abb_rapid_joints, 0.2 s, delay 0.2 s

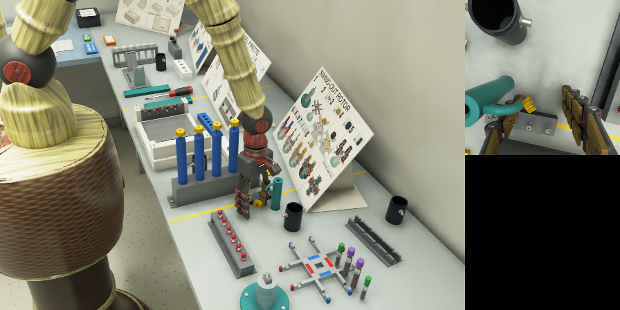R joints 15 32 43 85 -11 19 -112, 544 -157 25, 0 -7 -100, -95 -31 2, 66. Torso joints 340. Base. Camera 121 -1007 886, 31 75 -59, 93 -36 3
MoveAbsJ [15.1,32.0,43.1,84.7,-11.2,19.1,-112.5], vmax, fine, tool0;
g_MoveTo 66.0;
Set_torso [340.4];
Set_base [0.0,0.0,0.0];

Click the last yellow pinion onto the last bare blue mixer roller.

MoveAbsJ [16.1,31.0,43.7,86.4,-12.6,18.1,-114.9], vmax, fine, tool0;
Set_base [0.0,-0.1,0.0];
